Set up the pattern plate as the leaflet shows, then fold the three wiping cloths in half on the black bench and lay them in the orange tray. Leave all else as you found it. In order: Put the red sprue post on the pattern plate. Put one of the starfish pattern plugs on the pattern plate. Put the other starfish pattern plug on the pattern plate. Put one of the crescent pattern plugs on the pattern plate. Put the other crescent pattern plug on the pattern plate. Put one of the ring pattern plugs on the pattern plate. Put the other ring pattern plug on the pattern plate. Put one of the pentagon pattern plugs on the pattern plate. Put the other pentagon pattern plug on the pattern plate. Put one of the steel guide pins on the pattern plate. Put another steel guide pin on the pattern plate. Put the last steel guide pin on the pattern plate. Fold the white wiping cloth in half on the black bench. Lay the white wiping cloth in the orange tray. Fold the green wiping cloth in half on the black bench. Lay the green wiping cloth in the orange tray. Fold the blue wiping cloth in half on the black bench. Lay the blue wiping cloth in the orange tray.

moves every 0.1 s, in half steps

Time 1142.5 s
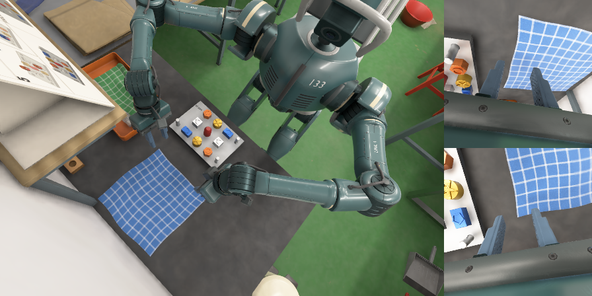C568 R480676321516593467432486428040e469632414 L515677288466593515432486428040e608615273

R486538470501500498500 L488538471501498498500
R490538477504500497500 L490538477502500496500
R491536482504498497500 L491536482504500497500
R493524487 L495526488504498497500
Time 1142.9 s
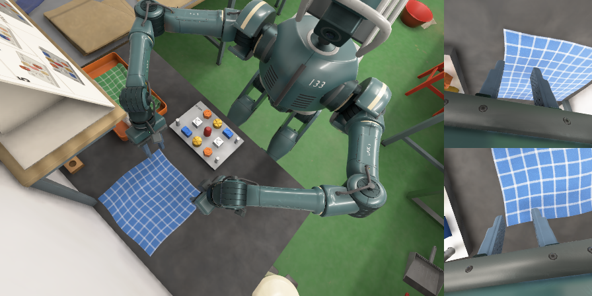C568 R478684315517593469432488427040e469635408 L512685283467593516432488428040e605621272

R496514491501500498500 L497514494
R498506495 L497506496
hold
hold
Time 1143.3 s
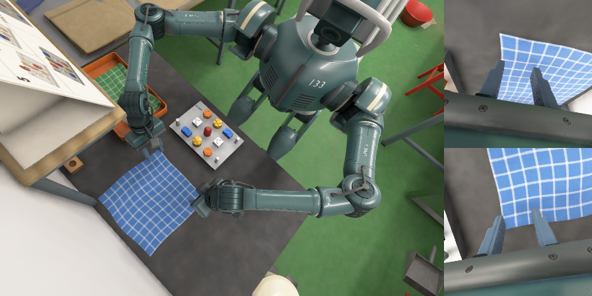C568 R477686314518593469432489427040e469636406 L512687282468593516432489427040e604622273

R499500502
hold
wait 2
L500498500
hold
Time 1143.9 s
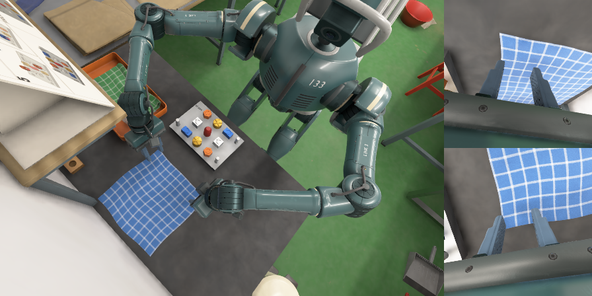C568 R477686314518593469432489427040e469636406 L512687282468593516432489427040e604622273

hold
hold
R501506498503500499500 L498506499501500498500
R500514496505500496500e500496487 L496514498505502496500
R499526493508500493500 L492524498508502493500
